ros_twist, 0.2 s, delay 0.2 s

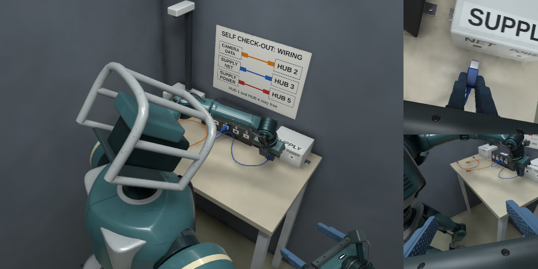R 338 -226 1126, -3 92 -38, 100 6 5, 110. L 618 208 912, 36 15 -92, 41 -91 1, 15. Base. Camera -104 -486 1808, 39 67 -64, 87 -49 3

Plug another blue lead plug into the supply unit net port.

right_twist: {linear: {x: 0.000, y: 0.000, z: 0.000}, angular: {x: 0.00, y: 0.00, z: 0.00}}
right_gripper: {position: 0.110}
left_twist: {linear: {x: 0.000, y: 0.000, z: 0.000}, angular: {x: 0.00, y: 0.00, z: 0.00}}
left_gripper: {position: 0.000}
cmd_vel: {linear: {x: 0.000, y: 0.000}, angular: {z: 0.00}}
